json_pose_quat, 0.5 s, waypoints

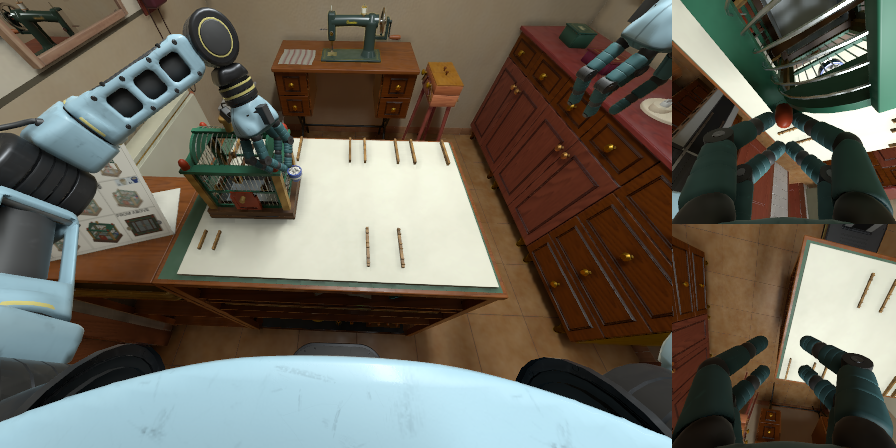R 524 -441 350, 0 0 -100, -19 98 0, 32, tips 19 -24 131, 19 24 131, -19 24 131, -19 -24 131. L 495 138 219, -18 -29 -94, 87 -49 -1, 14, tips 18 15 130, 19 -16 130, -19 -5 131, -19 9 131. Base. Head 2 57. Camera 124 1 562, 54 2 -84, 3 -100 0
{"right": {"position": [0.524, -0.441, 0.350], "rotation": [0.001, 0.097, -0.995, 0.001], "gripper": 0.032, "thumb": [0.019, -0.024, 0.131], "index": [0.019, 0.024, 0.131], "middle": [-0.019, 0.024, 0.131], "ring": [-0.019, -0.024, 0.131]}, "left": {"position": [0.495, 0.138, 0.219], "rotation": [0.082, 0.850, 0.497, -0.152], "gripper": 0.014, "thumb": [0.018, 0.015, 0.130], "index": [0.019, -0.016, 0.130], "middle": [-0.019, -0.005, 0.131], "ring": [-0.019, 0.009, 0.131]}, "base": [0.000, 0.000, 0.000], "head": [0.029, 1.000]}

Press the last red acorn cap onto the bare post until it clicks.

{"right": {"position": [0.524, -0.440, 0.351], "thumb": [0.019, -0.025, 0.131], "index": [0.019, 0.025, 0.131]}, "left": {"position": [0.510, 0.163, 0.295], "rotation": [0.086, 0.851, 0.496, -0.150], "gripper": 0.032, "thumb": [0.018, 0.024, 0.131], "index": [0.019, -0.024, 0.131], "middle": [-0.019, -0.024, 0.131], "ring": [-0.019, 0.024, 0.131]}, "head": [0.026, 1.000]}
